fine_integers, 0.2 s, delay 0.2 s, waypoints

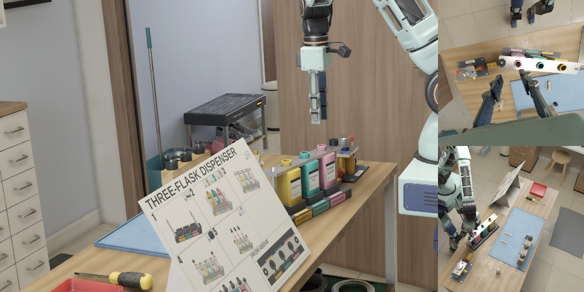R 407 -232 235, -1 0 -100, -8 100 0, 46. Base. Camera -252 1525 694, 46 -84 -27, -88 -46 -8
40678,-23238,23474,1265,-31335,-41,4565,0,0,0

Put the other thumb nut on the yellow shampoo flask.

43087,-20979,24476,12496,-28756,-130,4568,-15,30,0
